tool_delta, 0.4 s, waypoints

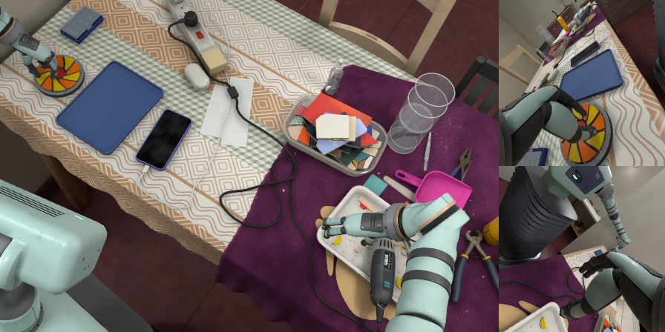R 249 983 334, -9 99 8, -97 -11 21, 61, tips 12 3 105, 18 76 105, 3 76 105. L -413 1108 764, -2 99 -11, -100 -1 9, 12, tips 13 -22 105, 13 -57 105, 5 -36 62. Base. Camera 1155, 6 90 44, 100 -7 0

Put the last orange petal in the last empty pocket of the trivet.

R500499500500500500501t500500500i499501500m500500500 L501500487500500500501t500500500i500500501m500500500 B500501500
